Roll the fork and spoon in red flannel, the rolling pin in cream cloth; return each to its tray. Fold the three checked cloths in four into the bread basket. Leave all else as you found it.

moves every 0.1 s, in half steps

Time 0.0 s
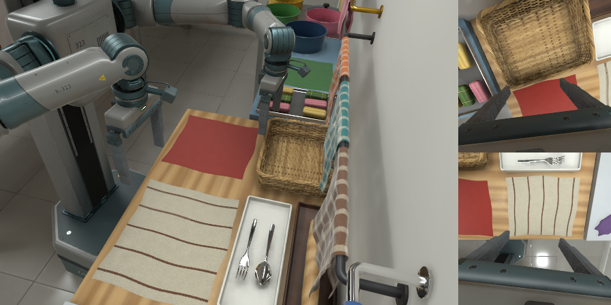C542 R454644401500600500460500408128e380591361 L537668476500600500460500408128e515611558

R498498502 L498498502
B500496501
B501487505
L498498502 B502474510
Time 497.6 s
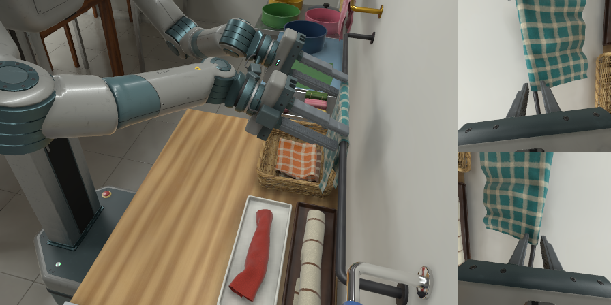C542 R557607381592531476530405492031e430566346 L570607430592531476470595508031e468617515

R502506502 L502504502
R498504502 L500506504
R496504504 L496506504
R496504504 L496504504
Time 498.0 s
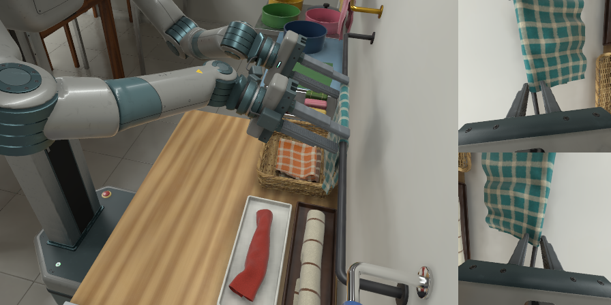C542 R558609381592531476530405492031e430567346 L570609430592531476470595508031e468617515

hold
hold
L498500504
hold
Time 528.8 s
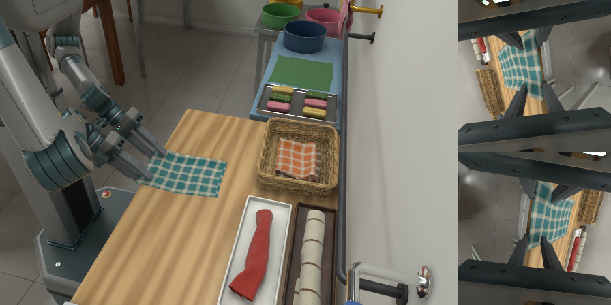C542 R443699439573567486565426483031e420619376 L450698464571567476435574517038e356642551

R492486503e475508488 L488490505500500500500
R494486503500500498490e477508488 L492490503500500500487
R494490503e475508490 L489494505
R496492504498500498485e475508490 L494492503500500498485
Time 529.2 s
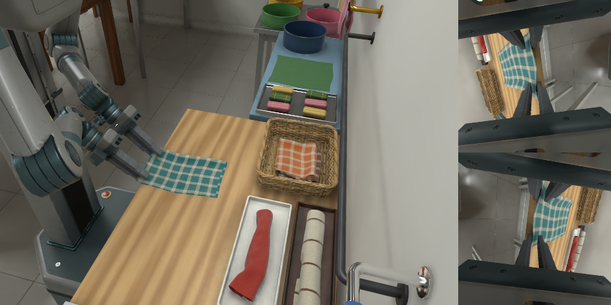C542 R441697439573567486565426482015e415621373 L448696465570567476435574517014e355641551

R494498503e475510492 L490500503
R492504503e474512494 L492504503
Re482508494
L496502502
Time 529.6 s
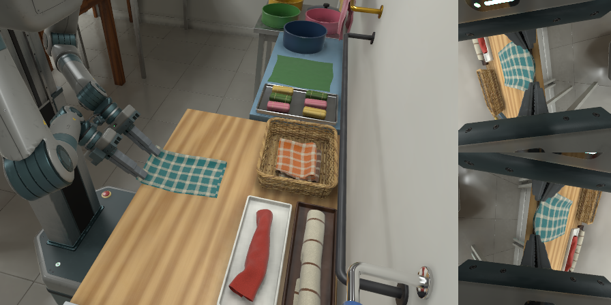C542 R441697439573566486564425483002e411622372 L447697465571567476436575517002e354641552

hold
hold
Re492502495
hold
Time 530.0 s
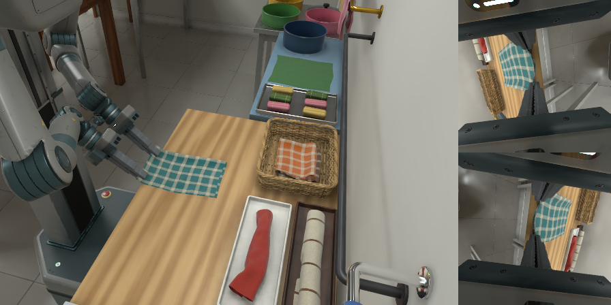C542 R441697439574566486564425483002e410623372 L447697465571566476436575517002e354641552

R496502502e487502493
Re490502495
hold
hold
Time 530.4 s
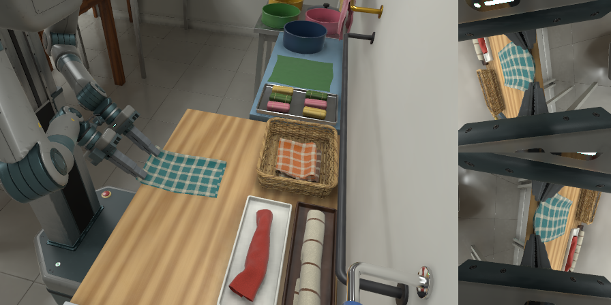C542 R441697439574566486564425483003e409623372 L447697465571566476436575517002e354641552

R504484500502500504500e491494485 L506484501500500502500
R512466497e480490472 L512464499500500504500
R520444496501500506500e471488463 L522442496501500506500
R529430495502498504500e481482464 L529430493501500506500
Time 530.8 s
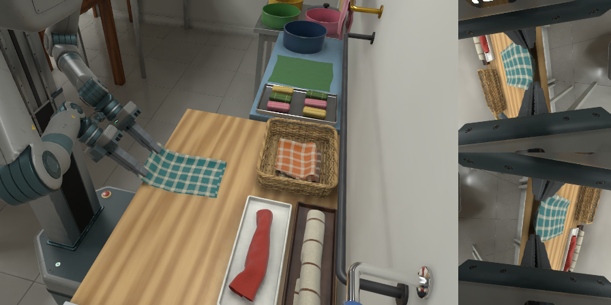C542 R442694439572568486566427482002e406622368 L448694465570568476435574517002e355641551

R535422493502498504500 L535422491
R541418492502500504500 L539418491500500504500
R549414494 L545414494502500504500
R553412497500500504500e544460484 L553412497
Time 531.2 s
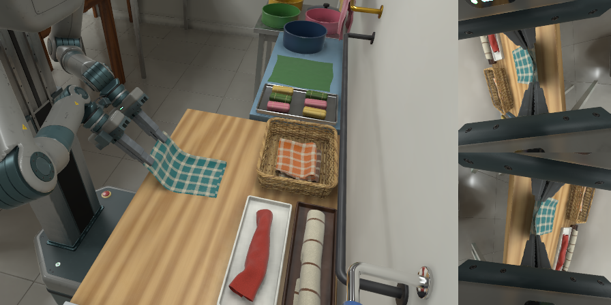C542 R449679437570571488568429482002e408617363 L456679463567570477432571518002e360644546

R556410497e551456487 L558410497502500502500
R560410497500500502500e555452489 L562412498500500502500
R564416500e555454493 L564416500500500502500
R568420504 L566420504
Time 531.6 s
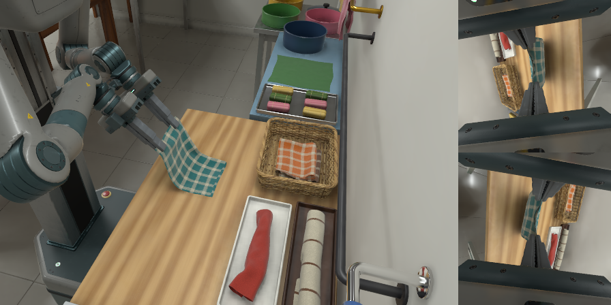C542 R460664437569572488570430482002e417609361 L466664462566571477431570518002e370646537

R573422513 L573422513
R578422521 L580422521
R585422532e584446528 L587422532
R591426540e589442536 L591426540
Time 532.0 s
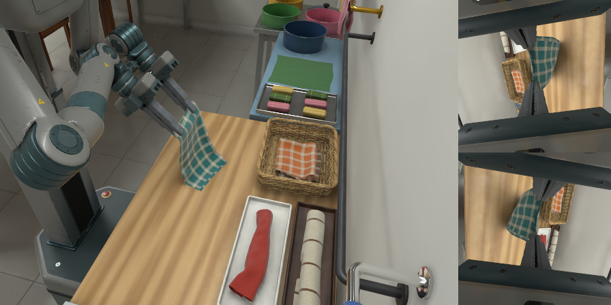C542 R473651439569572488569430482002e428602363 L480650465566572477431570519002e384648530

R596432545e585444542 L594434545
R596442547e572454543 L594444545
R595458543 L595458541
R591472536 L591472536
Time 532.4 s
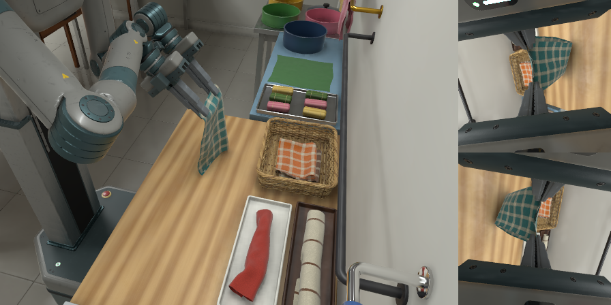C542 R490641447568572487570430482002e441593371 L497641472566572477431570518002e402648527

R590486530500500498500 L591484532500498498500
R590492528500500496500 L590492528500498496500
R590496526499500494500 L590496526499500494500
R590496526499498492500 L590498526497500492500
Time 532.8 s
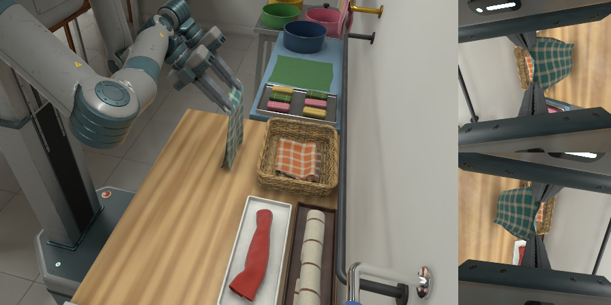C542 R506639452569571487569429482002e447590377 L513639477567571477431570518002e416647529

R588498522499498490500 L590498522497500490500e548492522
R587500516497500488500e516502528 L589498516497500488500e545492516
R584500506497500488500 L586500506497500488500e543490510
R583502495497500488500 L583500497497500488500e544490506
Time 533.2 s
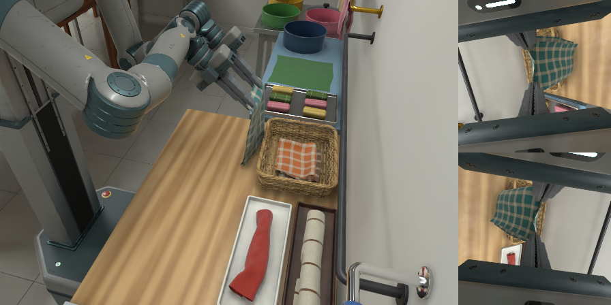C542 R520639455573567486565426483002e451590383 L527639480570567476435574517002e424646533

R579504487497500490500 L579504489497500490500e542488500
R578510483499498490500 L578510483497500490500e541488496
R576516481499498490500 L576518481497500490500e537486495
R576522479497500488500 L576522481497500488500e535488495
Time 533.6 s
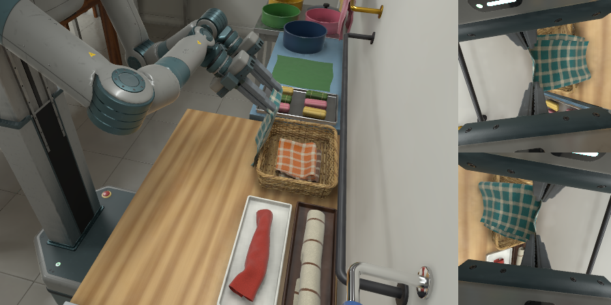C542 R536641452577562485560422484002e452589384 L543641477575562475440579516002e431644532

R576526479497500488500 L576528481497500488500e533486495
R574532479497500490500 L574530481497500490500e533486491
R572532480497500490500 L572532480497500490500
R570534482497498492500 L570530480497500490500
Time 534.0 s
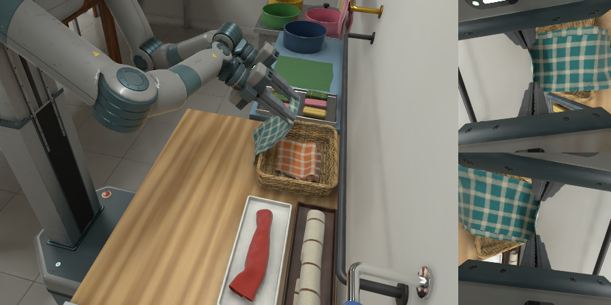C542 R548646449580557484555418485002e453591388 L555646475578557475444582515002e436642531

R568534482499498492500 L568532480497500492500
R568532480499500492500 L568530480497500492500
R568532480499500492500 L570532480499500492500
R570532480499500492500 L570532480499500492500
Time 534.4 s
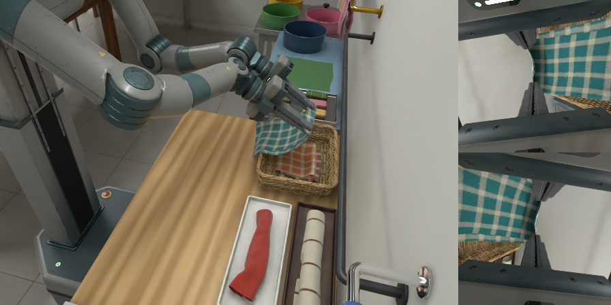C542 R563653445583553484551415486002e454593393 L569652471581552474449585513002e443638529

R566532482499500492500 L566532482499500492500
R560530483499500494500 L560528483499500494500
R547524488499500494500 L547524486498500496500
R535518491 L535516489498500496500
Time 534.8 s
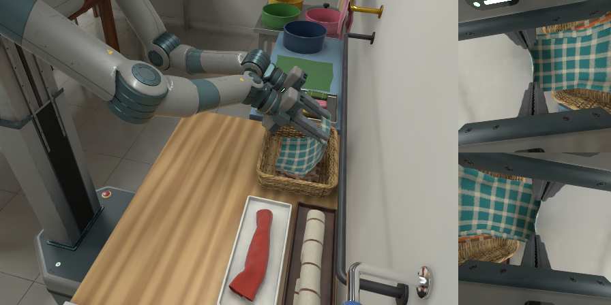C542 R574658442585549483548413487002e456595401 L580658468583549473452587512002e450634526

R518510496 L519508494
L506502497
R500498500
hold
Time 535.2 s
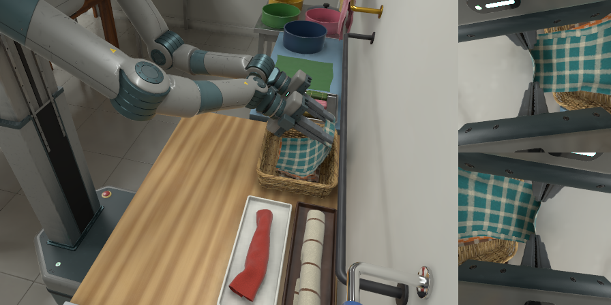C542 R577660442586548483547413487002e456596404 L583660467584548473453588512002e451633525

hold
hold
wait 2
R496496498 L500496500
hold
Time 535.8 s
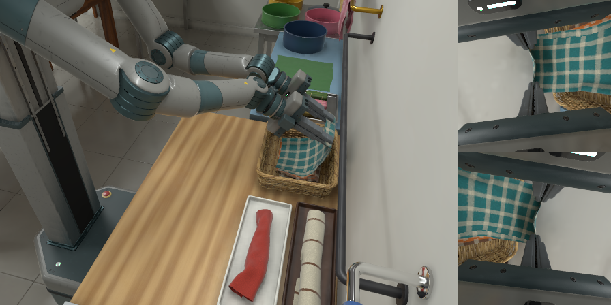C542 R577660442586549483547413487002e456596404 L583659467583548473453588512002e452633525

hold
hold
hold
R493512509500500502500e505498516 L493514509500500504500e502500500
R486528517501500506500 L486530517501502506500e500502504
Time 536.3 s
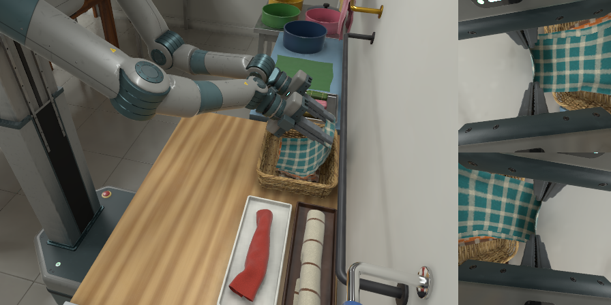C542 R577661442585549483548413487002e456596404 L583661467583549473452587512002e452633525

R478540520501500510500 L478542520503502510500e495506510
R468542517503500512500 L470542519503500512500e493506509
R458538516503500514500 L459538514503500514500
R449532511505500514500 L449532511505500514500
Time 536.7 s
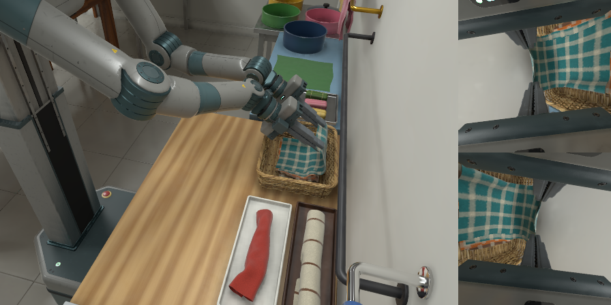C542 R571668445582555484554417486002e456597406 L578668470579555473446583514002e449635528

R443530511505500514500 L445528509505500514500
R443532509505500514500 L443530509505500514500
R445536509505500516500 L445536509505500514500
R449540509505500516500 L447540509505500514500
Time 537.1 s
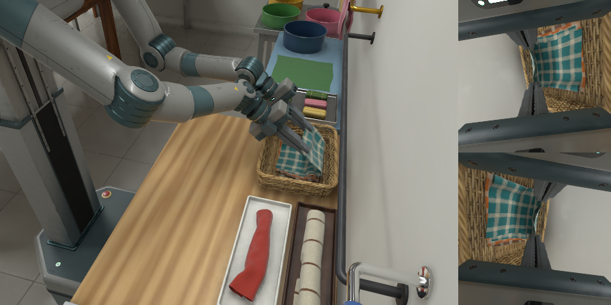C542 R562674447576563486561422484002e454599402 L569674472574563475439578516002e444638529

R451544508505500516500 L451546510505500516500
R453546508503500514500 L453544508503500516500
R455544508503500514500 L455544508503500516500
R457540510503500514500 L459542508505500514500
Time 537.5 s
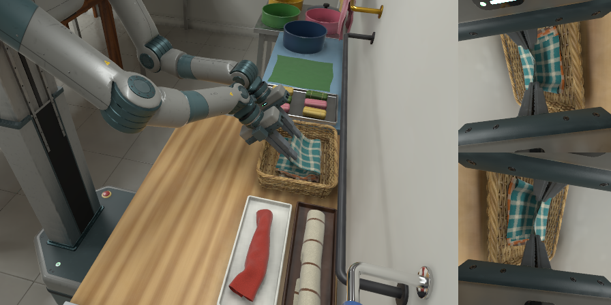C542 R554682448570570487568428482002e451602401 L561682473568570477432571518002e441639531

R463534509505500512500 L465536509505500512500
R471528507503500510500e500502504 L471528507503500510500
R482518504503500508500 L482518504
hold
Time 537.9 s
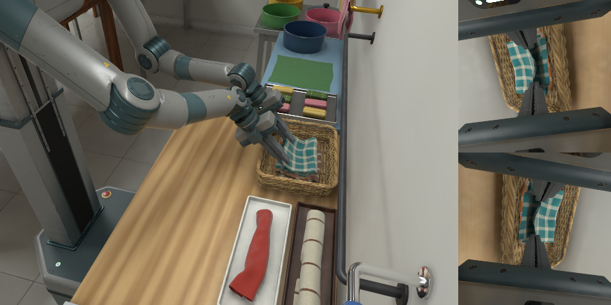C542 R550687449566574488572433481002e451603401 L557687474564574478429567519002e439640531

L496500502500500502500
hold
hold
hold
R498498500500500498510 L500498500500500500510
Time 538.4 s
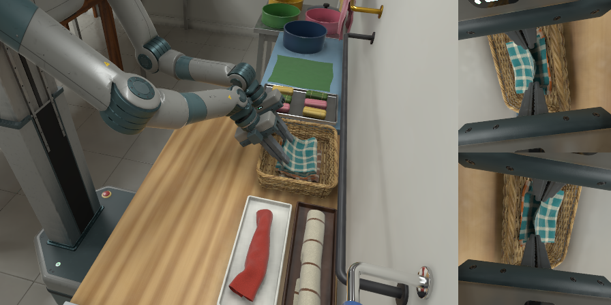C542 R550687449566575488572434481002e451603401 L557687475563574478428567519002e439640531

R500496500500500498513 L500496500500500500513
R500496498 L502496500
R502494498498500500504 L502494500500500500504
R500492498 L500492500
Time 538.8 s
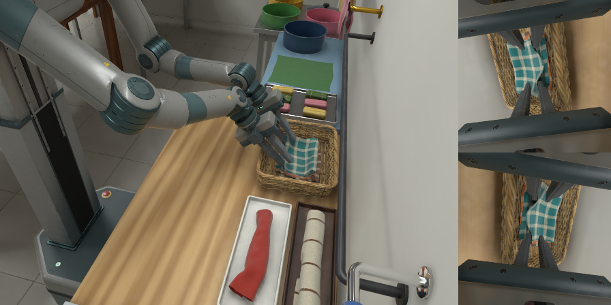C542 R550687449566574488572433481019e451603401 L557687475563574478428567519019e440640531

R498488500 L498488500e501498490
R492484501 L492484501e497500492
R486478503500500500503 L486478503500500498503
R476472504 L477472506
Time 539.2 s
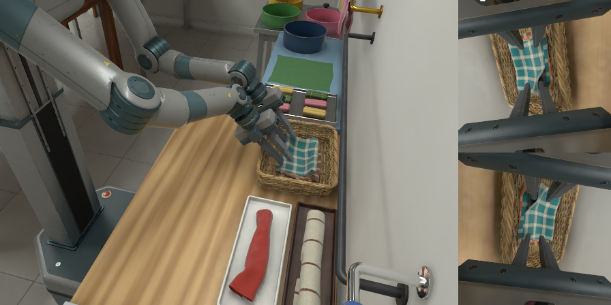C542 R550685449566574488572433481022e451602400 L556685475563574478428567519022e439641531

R469466505 L471466509
R469456505 L471458511
R469448505500500500503 L471448509500500500503
R469444505 L469444511
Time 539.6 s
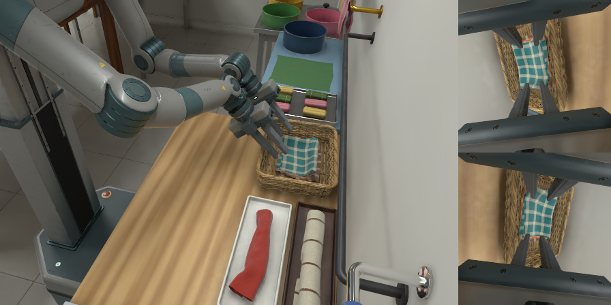C542 R545678450566574488572433481025e451600395 L552678476564574478429567519025e435642533

R464444503500500500504 L467442513500500502504
R453442504502500502500 L458442520502500502500
R440444501502500504507e497476462 L447444527502500504506
R428446499501502508500 L437448534503498506500
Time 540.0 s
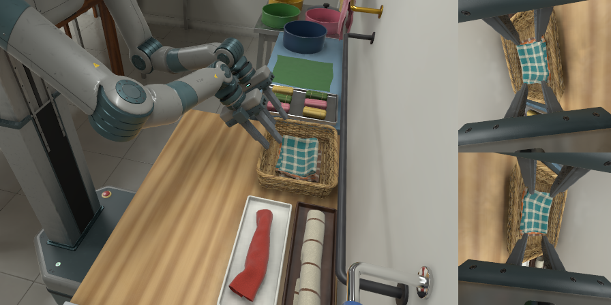C542 R537669451565575489573434481036e450597389 L545668479563575478428566519035e432644535

R420450497499502508505 L432448540503498508506e477510512
R418452497499502510500 L430452544505498509500e477510512
R416456494499502510506 L430456546505498509506
R412458492501502510500 L429458550505498509500
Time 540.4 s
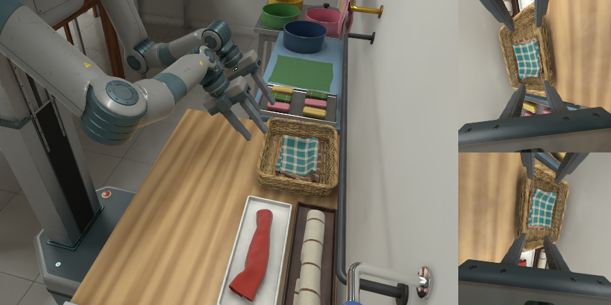C542 R524660450561578488576438480047e448594382 L533660487560578480425563520047e427645538

R407460488501502510506 L425460553505498509505
R401460483499502510500 L422460559505498509500
R399460481499502512504e483486462 L420462563505498511505e478506526
R401464479499502512500e483486464 L424464563505498511500
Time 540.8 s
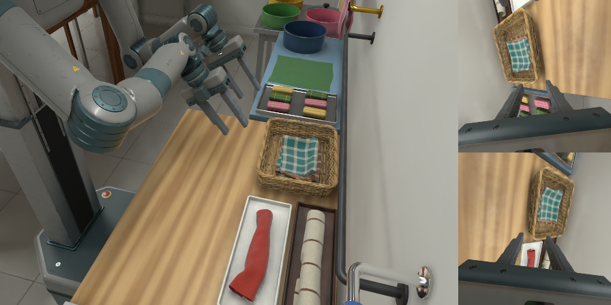C542 R507654447557581488579442480057e445592375 L520653496556581483421558521057e423647544

R409468480499502510503e485488468 L432468560505498509503
R425476481499502508500 L443474549505498507500
R441482487499502506500 L456482538503498506500
R465490491499502506500 L474490524
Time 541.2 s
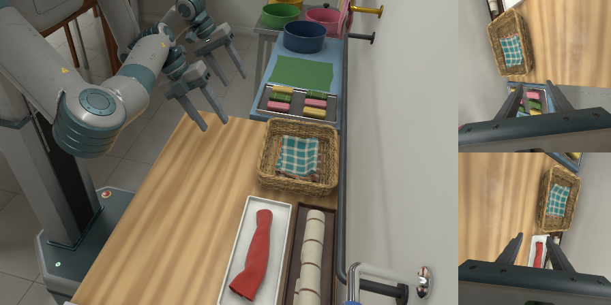C542 R495649444553584487581445479060e442591370 L511649504553584486419555522060e420648548

R482496496
hold
L498498502
hold
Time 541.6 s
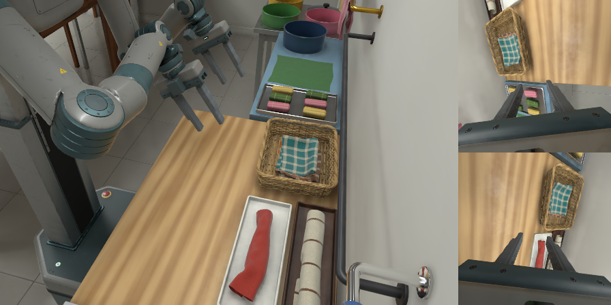C542 R492648443551585487582447479060e442591369 L509648506551585486418553521060e419648548

hold
hold
hold
R498500502
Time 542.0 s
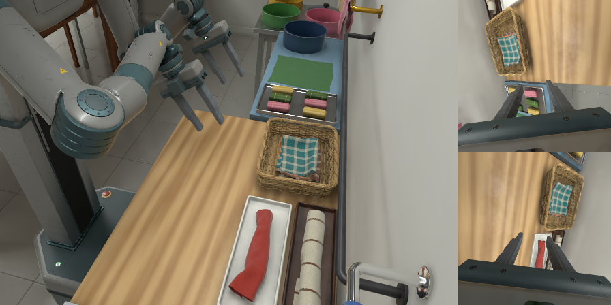C542 R492648443551585487582447479060e442591369 L508648507551585486418553521060e419648548

hold
hold
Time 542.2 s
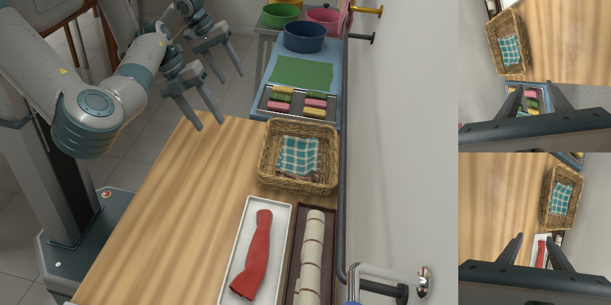C542 R492649443551585487582447479060e442591369 L508648507551585486418553521060e419648548

R498498502
done
